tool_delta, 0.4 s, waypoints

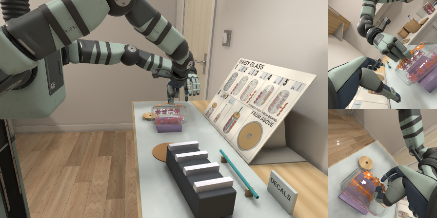R 32 253 799, -5 100 -4, -8 4 100, 9, tips 15 24 90, 15 54 92, 6 38 54, -8 36 48. L 106 231 838, 1 86 -50, -9 50 86, 81, tips 13 10 103, 18 -86 105, 4 -89 105, -10 -90 102. Base. Camera 356, 1 32 95, 100 -3 0

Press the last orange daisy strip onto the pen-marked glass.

R504487498486494496491t500502498i500496498m500500500r500500500 L500500500t500500500i500497499m500500500r500501500 B500500500
